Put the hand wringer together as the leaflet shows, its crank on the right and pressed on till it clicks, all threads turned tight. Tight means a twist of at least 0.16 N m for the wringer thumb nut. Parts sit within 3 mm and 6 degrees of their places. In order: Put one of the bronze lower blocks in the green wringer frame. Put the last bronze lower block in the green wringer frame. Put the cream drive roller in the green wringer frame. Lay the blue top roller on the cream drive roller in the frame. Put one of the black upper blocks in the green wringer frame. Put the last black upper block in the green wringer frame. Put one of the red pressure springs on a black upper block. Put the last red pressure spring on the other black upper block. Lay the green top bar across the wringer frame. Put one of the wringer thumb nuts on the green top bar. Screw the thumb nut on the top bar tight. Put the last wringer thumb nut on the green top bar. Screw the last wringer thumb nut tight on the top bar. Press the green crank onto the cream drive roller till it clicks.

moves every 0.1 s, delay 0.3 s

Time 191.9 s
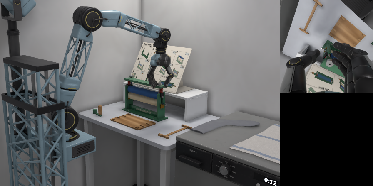C515 R530628775499600500403499525039t500468676i530531678m500530678r470538679e436533710

R500502538m500489498r500498499
R489501530i500492499m500496499
R473500507i500493499m500499500r500501500
R467498482i500498499
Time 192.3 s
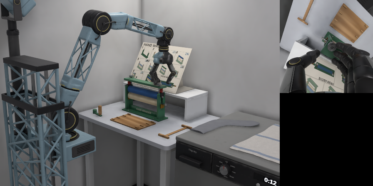C515 R533628793499600499403499525041t500468676i530538679m500532678r470530678e447538719

R479498463i500499500
R493500456i500501500
R492502452
R492500461t500508499
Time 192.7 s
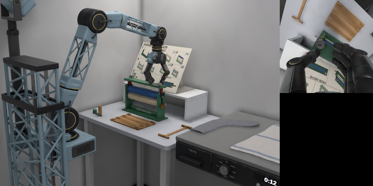C515 R523628793501600500403501525040t500467676i530530678m500530678r470530678e442536718

R513499472t500504499
R529500487t500501500
R531501514
R522501536
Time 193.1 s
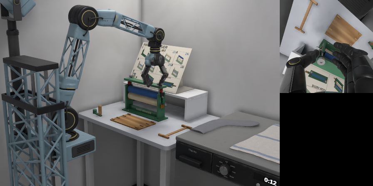C515 R521628776501600500403501525040t500467676i530531678m500530678r470530678e432531709

R514501545r500492499
R508502543m500499500r500489498
R505502542m500488498r500496500
R496501534r500499500
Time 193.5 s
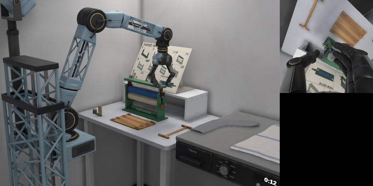C515 R532627783499600500403499525048t500467676i530531678m500538679r470535679e441535713

R477502517i500493500m500498500
R465499493i500496500r500501500
R475497469i500499500m500501500
R490499456
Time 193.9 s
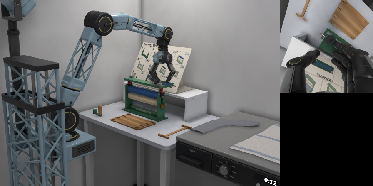C515 R532628798499600499403500526039t500467676i530532678m500530678r470529678e448539721

R492501455
R491502459t500506499
R506501467t500505499
R522500479t500502499
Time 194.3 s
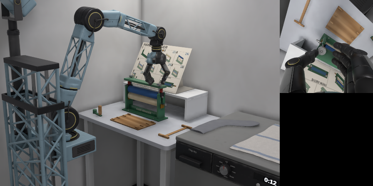C515 R523627785501600500403501525045t500462677i530530678m500530678r470530678e438533714

R530500504
R528500528
R517502542t500499500
R509503544r500490499
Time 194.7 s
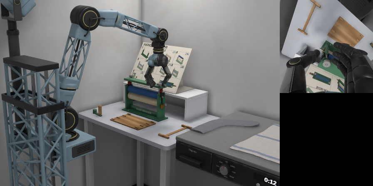C515 R527628774500600500403500526039t500468676i530530678m500530678r470530678e434532709

R508503545m500493500
R502504536m500492500r500498500
R482503524m500497500
R467501504i500494499m500499500r500501500
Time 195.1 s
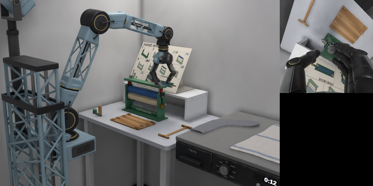C515 R533627790499600500403499525043t500467675i530533678m500534678r470531678e445536717

R471498478i500498500m500501500r500501500
R484499459
R492500455
R492501457t500505500
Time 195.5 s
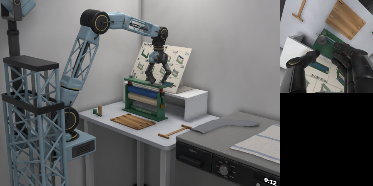C515 R525628796500600499403500526039t500467675i530530678m500530678r470530678e444537720

R500501465t500507500
R508500475t500503500
R509500492
R507500503
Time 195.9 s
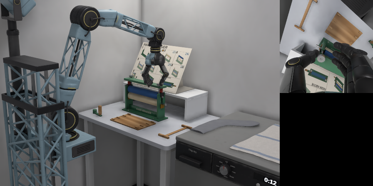C515 R521628779501600500403501525041t500466676i530530678m500530678r470531678e434532710

R504500505
hold
hold
R515501506
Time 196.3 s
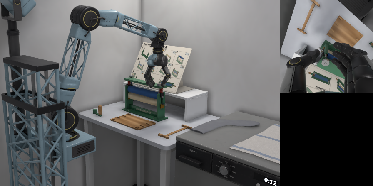C515 R525628776500600500403500526039t500468676i530530678m500530678r470531678e434532709

R528501515
R523503530
R510502541r500491499
R507502546r500491499
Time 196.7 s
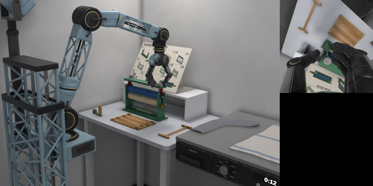C515 R528628777500600500403500525039t500468676i530530678m500530678r470534679e436533710

R507504540m500490499r500497500
R489502527m500496499
R470501511i500493499m500499500r500501500
R468498485
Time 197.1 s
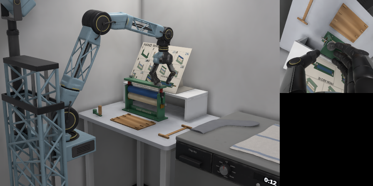C515 R533628793499600499403499525041t500468676i530537679m500532678r470530678e447537719

R481498463i500499500
R490500455
R491500456i500501500
R495501461t500507499
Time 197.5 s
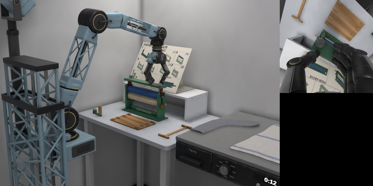C515 R524628793501600500403501526039t500468676i530530678m500530678r470530678e442536719

R507500468
R524500487
R535500510t500501500
R527502532t500499500
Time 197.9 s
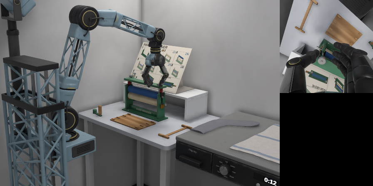C515 R522628776501600500403501525040t500467676i530531678m500530678r470530678e433531709

R511501545t500499500
R508503546r500487498
R510504551r500491499
R496507536m500497500r500498500
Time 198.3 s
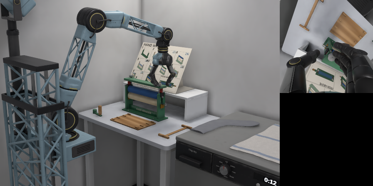C515 R532627781499600499403499525041t500467676i530531678m500531678r470538679e441534713

R478506524i500497500m500499500
R467503497i500498500r500502500
R471497469i500499500
R492498459
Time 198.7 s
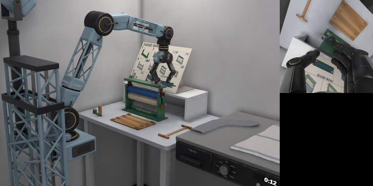C515 R532628797499600499403499525040t500467676i530532678m500530678r470529678e449539721

R511500466t500501500
R514505482t500503500
R510502502
R503499509
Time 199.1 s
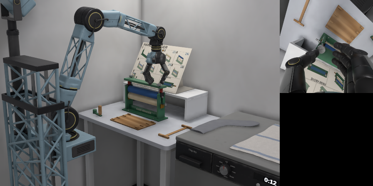C515 R524627787501600500403501525042t500465676i530531678m500530678r470530678e438534715

hold
hold
hold
R501502500501500502500t500502500i500498500m500498500r500499500
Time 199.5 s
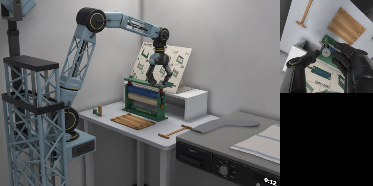C515 R527628786500600500403500526040t500467676i530530678m500530678r470530678e440534715

R502503500501500504500t500503500i500499500
R502503500t500510498i500495499m500495499r500495499
Rt500502500i500498500m500497500r500498500
Rt500504500i500495500m500495500r500495500
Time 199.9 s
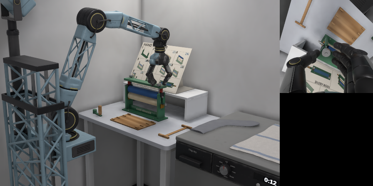C515 R527629786498600501403498526038t500468676i530530678m500530678r470530678e441535715

Rt500505501i500493501m500493501r500493501
Rt500509500i500490500m500490500r500490500
Rt500504500i500495500m500500499r500494500
Rt500499500i500495500m500501499r500495500
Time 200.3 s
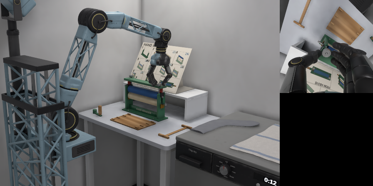C515 R528629786497600501403497526029t500473675i530526678m500525678r470526678e442535715

Rt500505498i500498499m500494498r500499499
Rt500513495i500495498m500489497r500495498
Rt500521492i500492497m500485496r500492497
Rt500522491i500492497m500485496r500492497
R499500500500502500500
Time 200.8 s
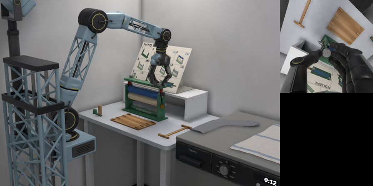C515 R528629786497600501403497526026t500475676i530518678m500525678r470518678e442535715

R499500500500509500500m500483495r500497499
R498500500500517500500m500482495
R498500500500522500500t500519492
R498500500500522500500m500481494
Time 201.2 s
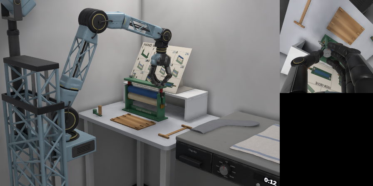C515 R528629786497600501404497526022t500479675i530510675m500525679r470510675e443535715

R497500500500515500500
hold
hold
R496500499500504500500
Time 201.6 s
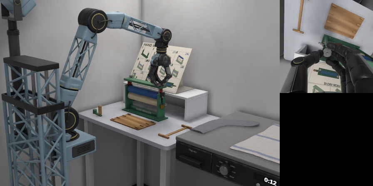C515 R529629786497600502414496551023t500479675i530509674m500526680r470509674e442535716

R496500499500508500500
R496499499500510500500
R496499499500510501500
hold
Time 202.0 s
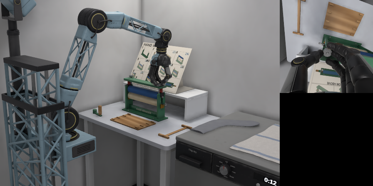C515 R529629786497600502418497557023t500479675i530509674m500525679r470509674e441535716

hold
hold
R500500500
hold
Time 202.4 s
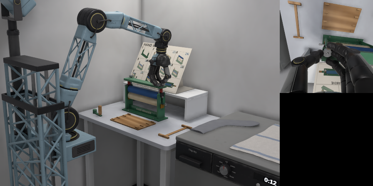C515 R528629786497600503425496566022t500480675i530509674m500525679r470509674e441535716

Rt500517493m500480493
hold
R500500500
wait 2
Ri500499500m500478493r500499500
hold
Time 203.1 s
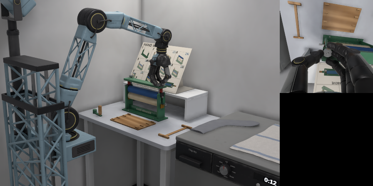C515 R529629786497600503425496566022t500481675i530509674m500526680r470509674e441535716

Rt500508497m500489497
Rt500501500i500501500m500499500r500501500
Rt500499500m500501500
Ri500502500r500502500
Rt500499499i500502500m500500499r500502500
Ri500503500m500501499r500502500
Rt500495500i500506501m500505500r500506501
Rt500490500i500514502m500506499r500514502
Rt500490501i500514503m500503499r500515503
Rt500494501i500512503m500499499r500512503
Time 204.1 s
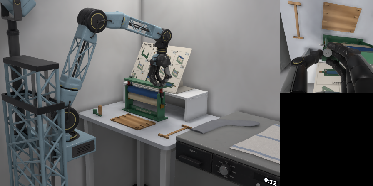C515 R529629786497600503425496566027t500478675i530511674m500528679r470510674e441535716

Rt500498501m500497500r500507502
Rm500496500
Ri500502500r500502500
hold
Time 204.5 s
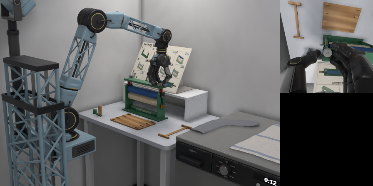C515 R529629786497600503425496566040t500469675i530525677m500532678r470525677e441535716

hold
R498500500
R496500501t500502500i500498500m500497500r500498500
Rt500506500i500495500m500494500r500495500
Rt500509500i500491500m500491500r500491500
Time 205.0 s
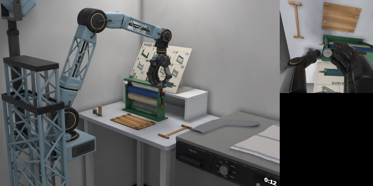C515 R529629786497600503425496566036t500469676i530528678m500529678r470528678e441535716

Rt500511500i500489500m500493500r500489500
Rt500505500i500495500m500499500r500495500
Rt500500499i500495500m500500499r500495500
Rt500506498i500499499m500494498r500499499
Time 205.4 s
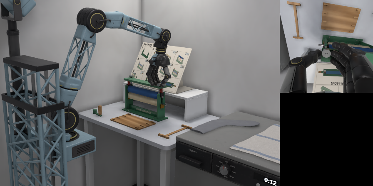C515 R528629786497600503425496566028t500473676i530524678m500524679r470524678e441535716

Rt500514495i500495498m500489497r500495498
Rt500521492i500492497m500486496r500492497
Rt500522491i500492497m500485495r500492497
R499500501500502500500m500483495
R499499501500509500500i500497499r500497499
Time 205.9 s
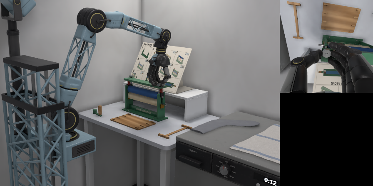C515 R528629786497600503425496566024t500477676i530516677m500524679r470516677e441535716

R498499501500517500500
R498499501500522499500m500481494
R498500501499522499500
R499500502500514500500
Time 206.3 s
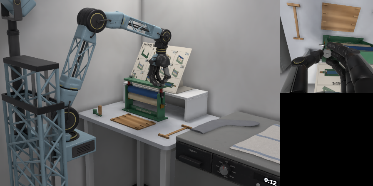C515 R528629786497600503429496570022t500480675i530509674m500525679r470509675e441535716

R499500502
hold
hold
R500500500500500500500t500518493
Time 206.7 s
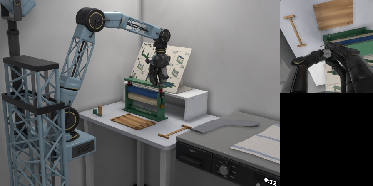C515 R528629785498600503450497587022t500480675i530508674m500525679r470508674e439534716

hold
hold
R499500501
R500500500500500500500
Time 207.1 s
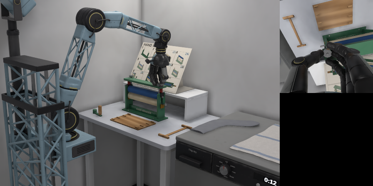C515 R528629785498600503450496586022t500480675i530508674m500526679r470508674e439534716

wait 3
Rt500511496m500485496
R499500502500502500500t500503499m500495499
R498500503t500499500m500501500
R498500503499502500500i500501500r500501500
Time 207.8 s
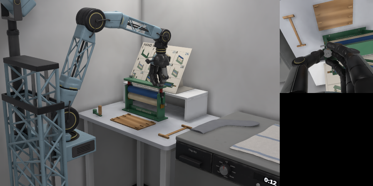C515 R528629785498600503449496586022t500481675i530508674m500526680r470508674e440534716

Rt500500499i500502500r500502500
Rm500502500
Rt500499499i500504500m500504500r500504500
R499500500t500495500i500512502m500506500r500512502
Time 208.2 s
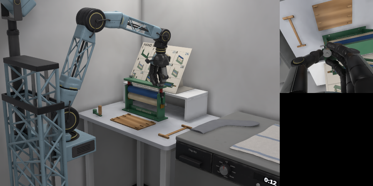C515 R528629786498600503451497587026t500477676i530508674m500527680r470508674e440534716

Rt500490500i500517503m500507499r500517503
Rt500489500i500516503m500503499r500516503
Rt500494500m500500499
Rt500498500i500505501m500498499r500505501
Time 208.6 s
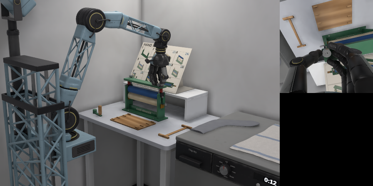C515 R528629786498600503451497587034t500474676i530516675m500531680r470516675e440535716

Rt500501500m500497499r500503500
Ri500502500r500502500
Rm500498500
Ri500501500
R500498500
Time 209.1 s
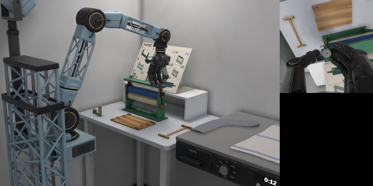C515 R528629786498600503451497587041t500467676i530529678m500531678r470529678e439534716

R500494500
R500490500
R500484500
R500481500
R500487500
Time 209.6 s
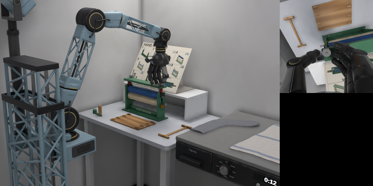C515 R528628786498600503451497587040t500467676i530530678m500530678r470530678e439534716

R500495500
hold
hold
Rt500499500i500501501m500501500r500501501
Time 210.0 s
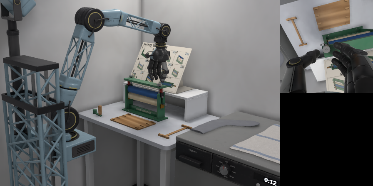C515 R528622786498600503451497587039t500467676i530530678m500530678r470530678e438534715

Rt500490504i500514503m500510503r500513503
Rt500470506i500540505m500530505r500540505
Rt500450503i500574491m500546503r500574491
Rt500452498i500577478m500545498r500578478
Ri500554476m500534494r500555476
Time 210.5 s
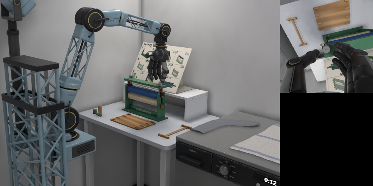C515 R528622786498600503451497587049t500463678i530537680m500535680r470537680e438534715

Rt500482495m500518495
Rt500488496i500511491r500510492
Rt500493497r500504496
R497501500t500499499m500498500
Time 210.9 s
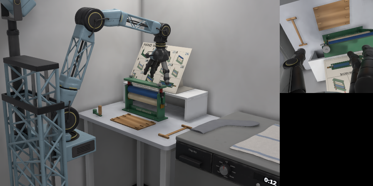C515 R528622786498600503451497587147t500415679i530617663m500585680r470619662e438534715

R488502502501504500500t500505500m500494500
R475504504501508500500t500508500m500491500
R460505507501512501500t500510500m500490500
R449508509501515502500t500510500m500490500
